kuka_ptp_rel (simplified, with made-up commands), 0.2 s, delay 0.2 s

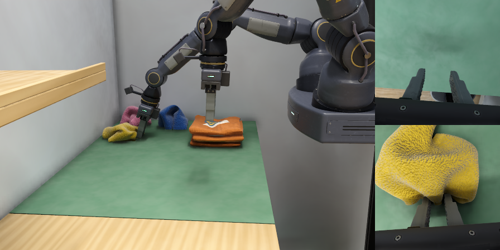R joints -11 81 -29 53 13 31 -4, 698 -171 795, 31 0 -95, 0 -100 0, 22. L joints 12 28 15 117 -42 42 34, 412 215 961, 5 0 -100, 0 -100 0, 40. Torso joints 585. Base. Camera 350 1221 1192, 12 -96 -25, -99 -12 -2

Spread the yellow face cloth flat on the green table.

R: PTP_REL {A1 -0.08, A2 0.12, A3 -0.14, A4 -0.25, A5 -0.05, A6 0.34, A7 0.16}
R: GRIP(16.0)
